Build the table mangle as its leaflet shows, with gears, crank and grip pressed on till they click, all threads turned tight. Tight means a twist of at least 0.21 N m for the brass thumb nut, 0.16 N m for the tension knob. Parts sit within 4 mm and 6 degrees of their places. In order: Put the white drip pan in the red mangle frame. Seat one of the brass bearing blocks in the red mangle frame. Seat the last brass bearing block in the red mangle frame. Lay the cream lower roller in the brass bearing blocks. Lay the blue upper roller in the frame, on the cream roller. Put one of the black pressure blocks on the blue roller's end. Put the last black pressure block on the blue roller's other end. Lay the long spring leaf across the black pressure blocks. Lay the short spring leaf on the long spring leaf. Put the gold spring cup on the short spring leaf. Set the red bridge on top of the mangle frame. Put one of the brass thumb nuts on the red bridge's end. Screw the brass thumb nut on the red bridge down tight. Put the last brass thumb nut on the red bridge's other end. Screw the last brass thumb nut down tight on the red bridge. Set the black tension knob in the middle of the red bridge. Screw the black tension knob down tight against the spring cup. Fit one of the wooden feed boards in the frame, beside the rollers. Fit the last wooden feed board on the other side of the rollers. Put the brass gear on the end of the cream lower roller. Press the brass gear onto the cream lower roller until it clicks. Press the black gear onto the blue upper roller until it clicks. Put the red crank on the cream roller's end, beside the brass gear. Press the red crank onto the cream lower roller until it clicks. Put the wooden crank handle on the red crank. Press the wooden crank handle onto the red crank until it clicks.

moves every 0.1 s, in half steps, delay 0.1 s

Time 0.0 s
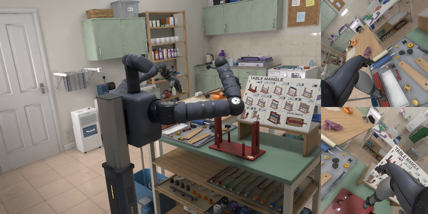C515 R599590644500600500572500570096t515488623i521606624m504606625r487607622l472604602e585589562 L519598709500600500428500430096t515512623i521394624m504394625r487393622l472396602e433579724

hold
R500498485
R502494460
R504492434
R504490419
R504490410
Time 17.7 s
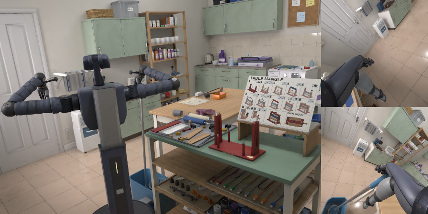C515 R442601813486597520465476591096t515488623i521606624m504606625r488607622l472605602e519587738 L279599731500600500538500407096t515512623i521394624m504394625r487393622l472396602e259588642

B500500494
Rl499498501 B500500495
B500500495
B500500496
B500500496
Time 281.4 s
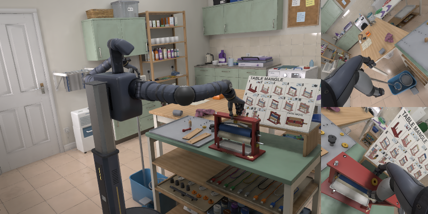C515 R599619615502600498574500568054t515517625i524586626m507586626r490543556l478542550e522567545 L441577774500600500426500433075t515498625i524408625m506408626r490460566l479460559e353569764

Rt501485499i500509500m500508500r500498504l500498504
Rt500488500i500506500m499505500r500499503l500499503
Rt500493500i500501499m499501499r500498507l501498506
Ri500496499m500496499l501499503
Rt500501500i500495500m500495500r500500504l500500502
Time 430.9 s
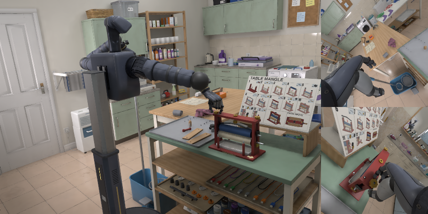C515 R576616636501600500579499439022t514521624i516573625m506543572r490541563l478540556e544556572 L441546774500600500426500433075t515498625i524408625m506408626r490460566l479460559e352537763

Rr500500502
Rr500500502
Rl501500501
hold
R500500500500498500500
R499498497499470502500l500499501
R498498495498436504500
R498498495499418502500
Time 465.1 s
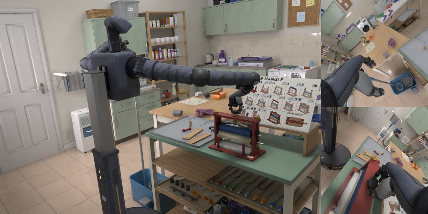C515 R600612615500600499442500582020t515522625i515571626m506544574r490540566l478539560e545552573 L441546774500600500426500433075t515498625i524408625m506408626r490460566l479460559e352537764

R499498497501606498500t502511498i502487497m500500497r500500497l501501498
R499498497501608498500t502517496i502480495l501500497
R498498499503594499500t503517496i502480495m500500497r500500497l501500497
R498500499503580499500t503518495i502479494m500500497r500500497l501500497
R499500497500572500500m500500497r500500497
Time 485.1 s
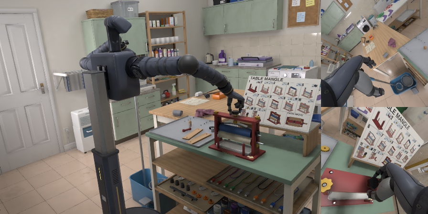C515 R600613615499600499591501542028t515517625i515577626m506544574r490540566l478540558e529532550 L441546774500600500426500433075t515498625i524408625m506408626r490460566l479460559e352537763

R502500501502446501500
R502500501502446501500
R500500500500446500500l500499501
R500498500500444500500
R499498502502438501500
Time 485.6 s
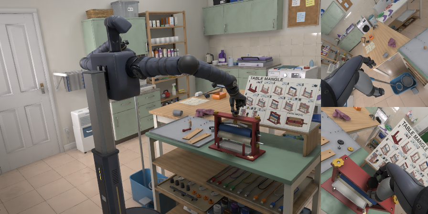C515 R600613615500600499559501580028t515517625i515577626m506543574r490540566l479539559e529534551 L441546774500600500426500433075t515498625i524408625m506408626r490460566l479460559e352537763

R499500502502424501500
R499500502500412500500
R501500503500404500500
R502502501500400500500e553564575
R500502500500398500500
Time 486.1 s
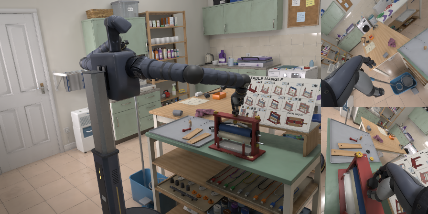C515 R600612615500600500491500600028t515517625i515577626m506543574r490540566l479539560e537547559 L441546774500600500426500433075t515498625i524408625m506408626r490460566l479460559e352537763

R500498500498408499500
R497500501497444501500
R498498499
hold
hold
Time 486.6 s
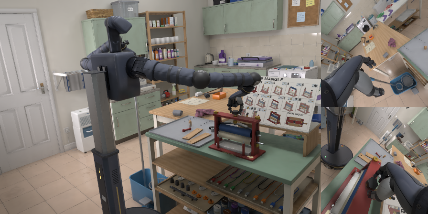C515 R600612616500600501434499575028t515517625i515577626m506543574r490540566l479539560e546555576 L441546774500600500426500433075t515498625i524408625m506408626r490460566l479460559e352538764

hold
R502502501498498499500t500501500i500498500
R501502503498488499500t500505500i500494500
R499500502500480500500
R500498500500488500500t500505500i500494500
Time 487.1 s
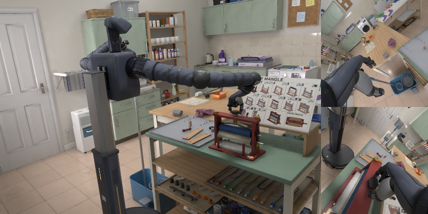C515 R600612615500600500432500573026t515518625i515575626m506543574r490540566l479539560e547555577 L441546774500600500426500433075t515498625i524408625m506408626r490460566l479460559e352538764

R499500497500508500500t500505500i500494500
R499502497500546500500i500499500
R499502497500582500500t500504499i500495499
R499498497500600500500t502511497i501488497m500500498r500501498l500501498
R501498498500604500500t503517496i502481495m500500497r500500497l501500497
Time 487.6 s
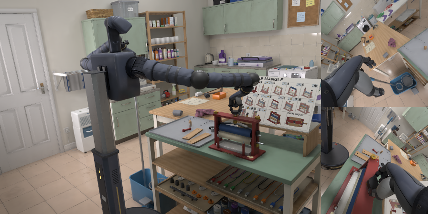C515 R600613615500600499453501588020t514523625i515571626m506543574r490540566l479539560e543554569 L441546774500600500426500433075t515498625i524408625m506408626r490460566l479460559e352538764

R501498498501604498500t503518495i503479494m500500497l501501497
R498496499501600498500m500500497r500500497l501501497
R498498499501586498500t502517496m500500497r500500497
R498498499503570499500m500500497r500500497l500500498
R499498497501562498500m500500497r500500497l500500498
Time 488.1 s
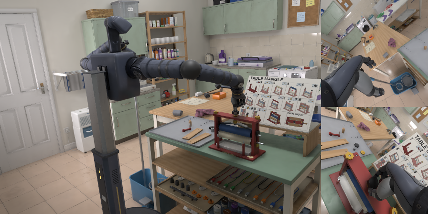C515 R600613615500600499540501592018t514524624i515570625m506544569r490540562l479540556e531538552 L441546774500600500426500433075t515498625i524408625m506408626r490460566l479460559e352538764

R498498499501558498500
R498498499501554498500i502481495m500500497r500501497l500501498
R498498499500552500500
R498498499500554500500
R500498500500560500500m500501498r500501498l500501498
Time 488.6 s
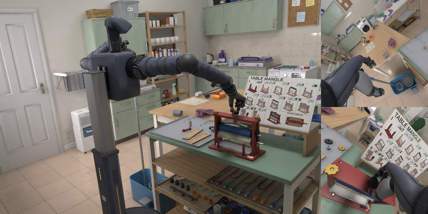C515 R600613615500600500580501559018t515524624i515570625m506544565r490541558l478541553e529531550 L441546774500600500426500433075t515498625i524408625m506408626r490460566l479460559e352538764

R500498500498566499500
R500496500499572497500
R500498500499584497500r500502499
R500498500501596498500
R500498500500602500500e538576544
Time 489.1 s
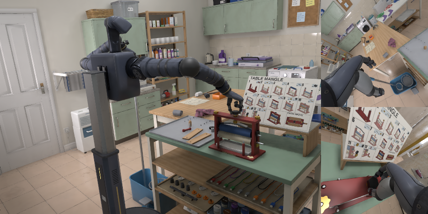C515 R600613615500600500600500499018t515524624i514570625m506545563r490542556l478542551e532538553 L441546774500600500426500433075t515498625i524408625m506408626r490460566l479460559e352538764

R500498500500602500500t501515497i503483496
R502498501498602499500t500506499i501493499
R499498502497600501500t501500500i500501500
R499498502497570501500t501499500i499503500
R499498502497530501500t501498500i499504500
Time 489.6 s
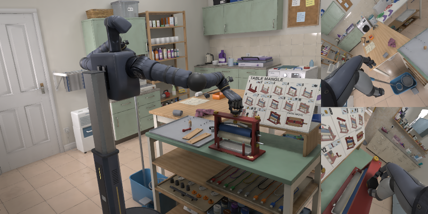C515 R600613615500600501558500419020t514522625i515570626m506545563r490543556l478542551e541558568 L441546774500600500426500433075t515498625i524408625m506408626r490460566l479460559e352537763

R498498499500476500500t501497500i500503500
R499500497500428500500t501495500i501505500m500499504r500500503l500499503
R497500497499404502500t500497500i501503500m500500506r500498506
R498500499499400502500m500500506r500499504l501498506
R500500500502398501500m500500506r500498505l500499503
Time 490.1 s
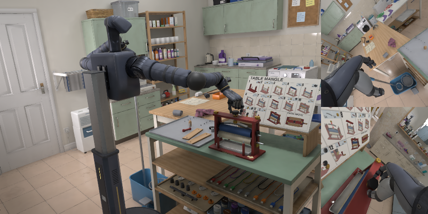C515 R601613615500600499580499440028t515517625i515577626m506544567r490542559l478541553e538552562 L441546774500600500426500433075t515498625i524408625m506408626r490460566l479460559e352537763

R499500502502398501500m500499505r500499505l500500503
R497500501502404501500l500500502
R498500499502412501500m500500502
R499498497502422501500r500500501
R501498498502434501500l501500501e489486491
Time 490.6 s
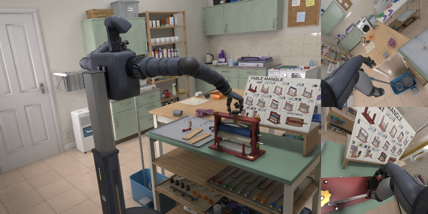C515 R600613615500600499597501524028t515517625i515577626m506543574r490541565l478540558e530533551 L441546774500600500426500433075t515498625i524408625m506408626r490460566l479460559e352537763

R503500499502442501500
R502498501503446499500
R500500500501448498500l500499501
R500500500500446500500
R500500500500444500500
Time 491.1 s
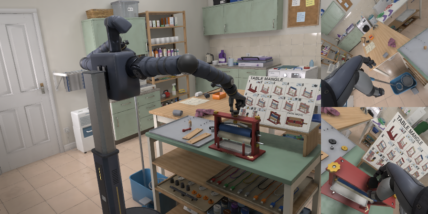C515 R600613615500600499570500571028t515517625i515577626m506544574r490541566l479540559e529532550 L441546774500600500426500433075t515498625i524408625m506408626r490460566l479460559e352537763

R502498501502444501500
R499500502502432501500
R499500502500418500500
R502500501500408500500
R502500501500402500500
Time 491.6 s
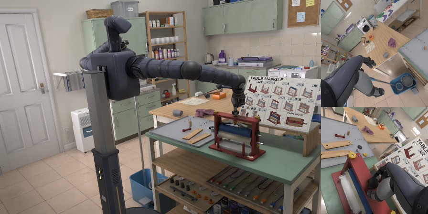C515 R600613615500600500517500598028t515517625i515577626m506544574r490541566l479539559e533541555 L441546774500600500426500433075t515498625i524408625m506408626r490460566l479460559e352537763

R500502500500400500500
R500502500497400501500
R497500501497424501500
R497498501497464501500
R499498497
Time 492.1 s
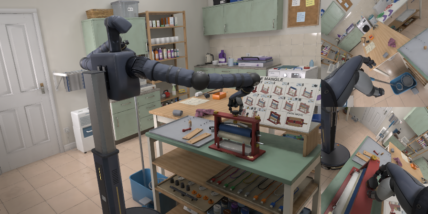C515 R600613615500600501437499578028t515517625i515577626m506544574r490541566l479539559e545556575 L441546774500600500426500433075t515498625i524408625m506408626r490460566l479460559e352537763

hold
hold
hold
R501500503500494500500t500506500i500494500
R499500502500490500500
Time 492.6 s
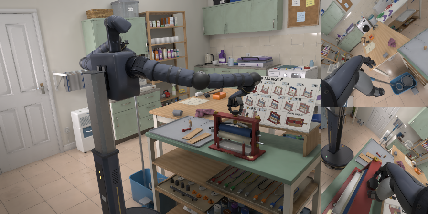C515 R600612615500600500434500575028t515517625i515577626m506544574r490541566l479539559e546556576 L441546774500600500426500433075t515498625i524408625m506408626r490460566l479460559e352537763

R500500500500496500500i500493500
R499500497500510500500t500505500i500493500
R499502497498546499500t500501500i500498500
R501502498498582499500t501507498i501492498m500500499l500500499e458470416
R501500498501598498500t502515497i502485496m500500497r500500497l501500498
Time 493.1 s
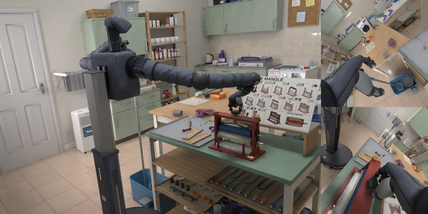C515 R600613615500600499442501582020t514522625i515570626m506544574r490541566l479539559e545556573 L441546774500600500426500433075t515498625i524408625m506408626r490460566l479460559e352537763

R499498497503602499500t502519495i502480494l501500497
R499498497503602499500m500500497r500500497
R500498500501600498500t503518495i503479494m500500497r500500497l501500497
R500498500501584498500i503479494m500500497
R499498497501566498500m500500497r500500497l500500498
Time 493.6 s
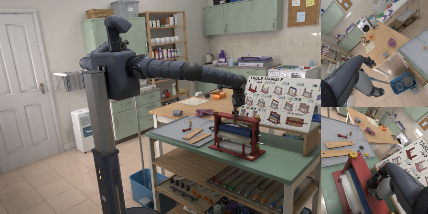C515 R600613615500600499530501595018t515524624i515570626m506544570r491540562l479539556e532539553 L441546774500600500426500433075t515498625i524408625m506408626r490460566l479460559e352537763

R499498497500558500500m500500497r499500497l500500498e484472487
R498498499500556500500
R498498499501554498500m500500497r500501497l500501498
R498498499501552498500
R498498499500552500500
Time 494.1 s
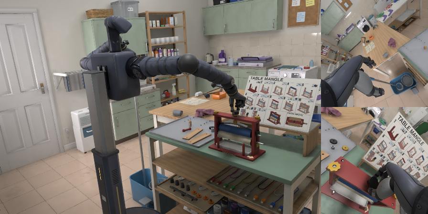C515 R600613615500600500576501565018t515524624i515570626m506544566r490540558l479539553e529531550 L441546774500600500426500433075t515498625i524408625m506408626r490460566l479460559e352537763

R498498499500558500500m500501498r499501499l500501499
R500498500500568500500
R500498500498576499500
R500498500499588497500r500502499l500501499
R500498500499596497500
